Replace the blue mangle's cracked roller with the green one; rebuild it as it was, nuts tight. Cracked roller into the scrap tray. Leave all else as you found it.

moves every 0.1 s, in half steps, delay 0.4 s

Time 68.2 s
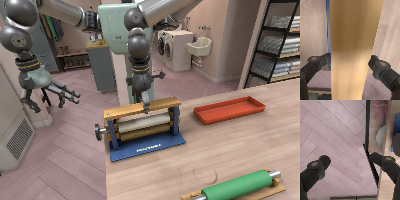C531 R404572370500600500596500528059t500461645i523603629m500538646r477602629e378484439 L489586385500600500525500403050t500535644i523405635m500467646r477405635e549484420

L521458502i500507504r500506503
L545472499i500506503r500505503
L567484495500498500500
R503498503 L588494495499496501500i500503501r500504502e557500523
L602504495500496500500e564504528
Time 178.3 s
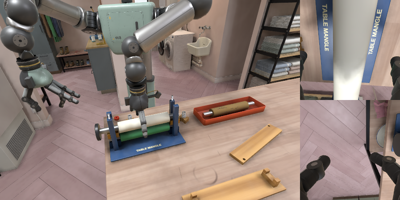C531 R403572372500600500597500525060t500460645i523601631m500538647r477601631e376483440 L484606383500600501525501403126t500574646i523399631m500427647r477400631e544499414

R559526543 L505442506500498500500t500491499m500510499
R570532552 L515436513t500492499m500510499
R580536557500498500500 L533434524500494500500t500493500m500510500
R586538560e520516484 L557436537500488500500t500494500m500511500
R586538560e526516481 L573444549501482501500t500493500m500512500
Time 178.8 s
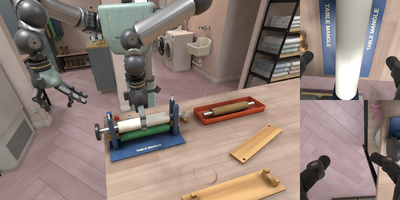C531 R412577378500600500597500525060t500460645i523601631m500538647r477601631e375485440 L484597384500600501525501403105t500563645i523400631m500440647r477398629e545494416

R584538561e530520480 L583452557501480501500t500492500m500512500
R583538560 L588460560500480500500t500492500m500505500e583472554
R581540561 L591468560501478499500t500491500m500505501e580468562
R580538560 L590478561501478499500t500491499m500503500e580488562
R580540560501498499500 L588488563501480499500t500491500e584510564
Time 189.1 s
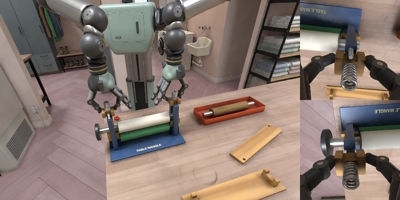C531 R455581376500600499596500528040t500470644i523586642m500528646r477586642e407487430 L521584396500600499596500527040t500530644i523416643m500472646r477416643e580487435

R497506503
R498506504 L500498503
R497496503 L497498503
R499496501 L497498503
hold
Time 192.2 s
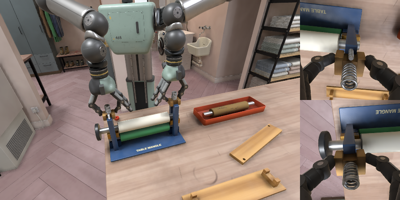C531 R455584376500600499596500528040t500470644i523586642m500528646r477586642e406489430 L520584396500600499596500527040t500530644i523416643m500472646r477416643e579487435

R498536504 L497536503
R498528504 L497528503
R498516504 L498518504
R497510503t500519494i500499500m500471489 L498512504t500481495i500497498m500529490r500497498
R498508504t500505499i500499500m500493499 L498508504t500495499i500499500m500507499r500499500
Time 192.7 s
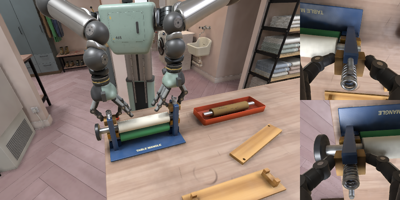C531 R455593376500600499596500528040t500470644i523586642m500528646r477586642e406494428 L520593396500600499596500527040t500530644i523416643m500472646r477416643e579491432

R498506504t500499500i500501500m500500501 L499504501t500501500m500500501
Rm500501500 L499500501m500500499
Rt500500499 Lt500501500m500500499
Rm500502500 Li500501501r500501501
Rt500498500m500504501 Lt500503500i500497498m500496500r500497498
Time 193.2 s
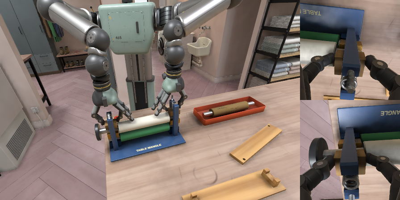C531 R455596376500600499596500528042t500469644i523585642m500529646r477586642e407496428 L520597396500600499596501527042t500531644i523416643m500471647r477416643e579493431

Rt500493500i500506496m500510501r500507495 Lt500508500i500491494m500492500r500491494
Rt500491501i500510493m500512501r500509494 Lt500510500i500489493m500491500r500493495
Rt500494501i500508494m500513501r500510493 Lt500506500i500485489m500495500r500488491
Ri500505496m500513501r500509493 Lt500502500i500490492r500492494
Rt500499500i500506495m500512501 Lr500492494
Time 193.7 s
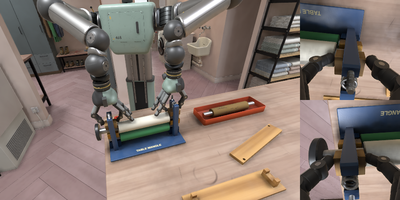C531 R455596376500600499596500528045t500467644i523587642m500529646r477586642e406496428 L520597396500600499596501527048t500534645i523416643m500468646r477415643e579494431

R500500503i500508494m500511501r500506494 Li500495496r500495496
R500494503r500507494 L498492504r500491492
R498486504m500508501 L497484503
R498468504m500500501r500504496 L497470503r500492493
R497452503i500502498m500494500 L498456504r500493494
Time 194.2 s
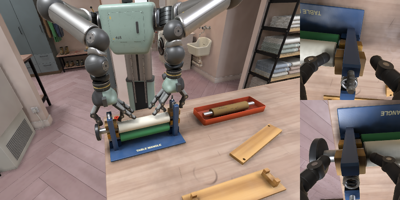C531 R455596376500600499596500528061t500461645i523599632m500539646r477597634e406496428 L520597396500600499596501527061t500540645i523400631m500462646r477405636e579494431

R497442503m500493500 L497442506r500496496
R498440504m500494499 L498436504t500501500m500499500r500497497
R491442505500490500500 L503440500t500505500m500495500r500499499
R484446506500476500500 L511448498m500494500e502474514
R468452513500460500500 L531462493
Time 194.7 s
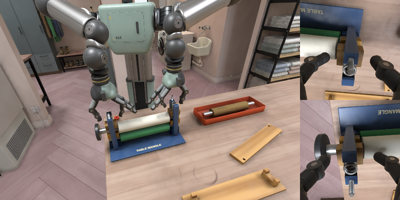C531 R455587376500600499596500528063t500460645i523601631m500541647r477602629e406491429 L520588396500600499596501527061t500540645i523398630m500462646r477398630e580490434

R450460522501444501500 L550474489
R435470527501434501500e457456527 L571490486500502500500
R428480531501430499500e449458531 L588502481500504500500
R431488531501436499500e449470528 L597516478500514500500
R438494527501446501500 L599524477499528499500
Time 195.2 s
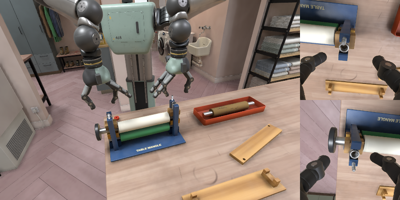C531 R448573379500600499584501554060t500460645i523601631m500538646r477602629e400481434 L527576394500600499596500527070t500544645i523398630m500456646r477397629e584485439

R455498520501466501500 L596526477499540499500
R471500513500484500500 L594528478499546499500e516514515
R483500508500494500500 L596528477499548499500
R491500505 L596526477499550499500
L596528479499550499500
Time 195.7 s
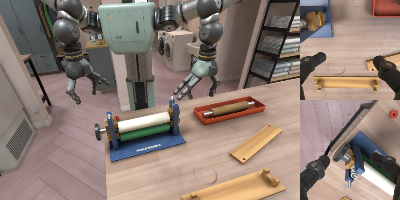C531 R432571386500600500545500589060t500460645i523601631m500538646r477602629e387472441 L554580387499600499600501507071t500545645i523398630m500456646r477397629e595491448

L597528478497550497500e504522496
L594532478497550497500e503536489
L593536479499552499500e498536483
L590544482499552499500e491534476
L583552480497550497500e487540471
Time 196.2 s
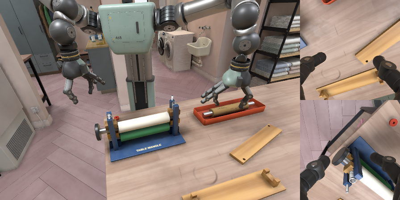C531 R430571386500600500543500590060t500460645i523601631m500538646r477602629e385472442 L578588381499600500594501466071t500545645i523398630m500456646r477397629e597495450

L569562483497546497500e483550467
L557572488500544497500e479556462
L540572493500532497500e479552465
L521564497499518499500e483546472
L507548502499508499500e488540484
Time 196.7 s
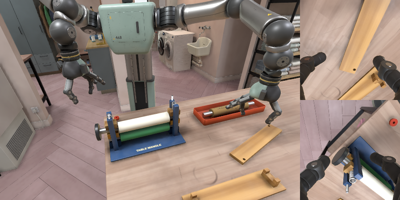C531 R430571386500600500543500590060t500460645i523601631m500538646r477602629e385472442 L602601374499600500569501427071t500545645i523398630m500456646r477397629e597504447

L500528503
L497512503
hold
hold
hold
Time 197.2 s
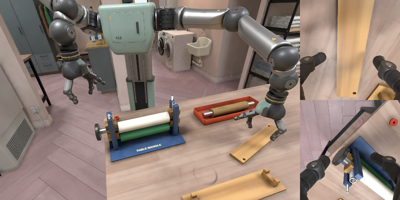C531 R430571386500600500543500590060t500460645i523601631m500538646r477602629e385472442 L610619372500600501552501415071t500545645i523398630m500456646r477397629e593517440

L498504504
L498512504
L500524503499500499500
L500530503
L500528503
L499522501
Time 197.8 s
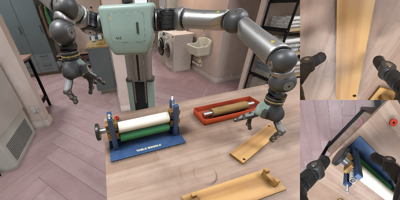C531 R430571386500600500543500590060t500460645i523601631m500538646r477602629e385472442 L610621372500600500552500415071t500545645i523398630m500456646r477397629e593519440

L497514503
L497508503t500498500m500502500
L498506504t500494500m500506500
L498502504t500491500m500509500
L498500504t500489500m500511500
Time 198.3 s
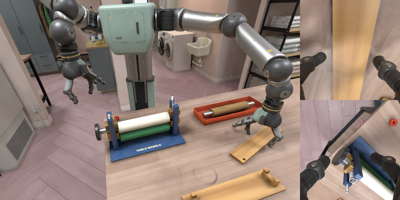C531 R430571386500600500543500590060t500460645i523601631m500538646r477602629e385472442 L610629372500600500552500415071t500545645i523398630m500456646r477397629e591523438

Lt500497500m500505500
Lt500487498i500502502m500519496r500504503
L497496503t500475493i500505504m500537487r500506505
Lt500466488i500506505m500548477r500506505
Li500506505m500547478r500506505
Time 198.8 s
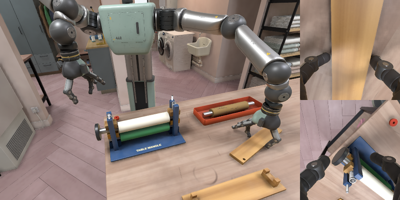C531 R430571386500600500543500590060t500460645i523601631m500538646r477602629e385472442 L610630372500600500552500415054t500537645i523398630m500465646r477397629e591524438

Lt500464487i500506505m500550476r500506505
Li500506505r500507505
Li500506504r500507504
L497494506
Li500503502r500506503
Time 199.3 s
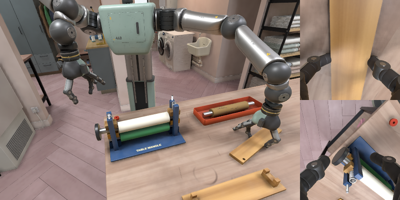C531 R430571386500600500543500590060t500460645i523601631m500538646r477602629e385472442 L610631372500600500552500415050t500535644i523405635m500467646r477405636e591524438

Li500505503r500507504
hold
Li500503502r500506503
L497490503i500502501r500504502
L497480503
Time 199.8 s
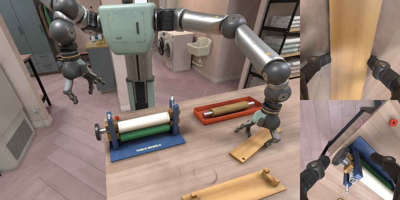C531 R430571386500600500543500590060t500460645i523601631m500538646r477602629e385472442 L610630372500600500552500415050t500535644i523411640m500467646r477414641e591524438

L496460504
L494440505i500501500r500501500
L491418505499502501500i500502501
L484404506500504500500
L473394506500504500500i500503501
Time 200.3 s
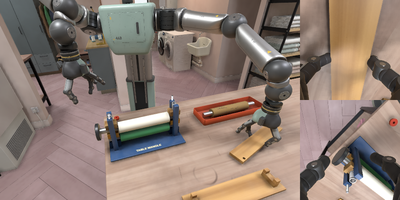C531 R430571386500600500543500590060t500460645i523601631m500538646r477602629e385472442 L610627372500600500552500415050t500535644i523416643m500467646r477421645e592521439

L460396507501506501500
L447402508501506501500
L435410509500506500500i500503501e498456504
L422424510500508500500e494450503
L406438511501508501500e487454495
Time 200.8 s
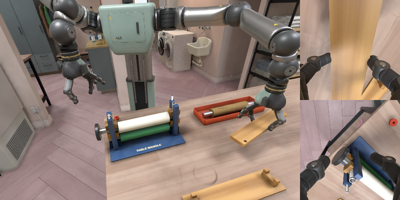C531 R430571386500600500543500590060t500460645i523601631m500538646r477602629e385472442 L605601373500600499549499413050t500534644i523420644m500467646r477422645e597510446

L399454515501506501500e485468490
L392466513501506501500e481470485
L389476513501508501500e475470479
L389480513500508500500e471474475
L391482514500506500500e467472473
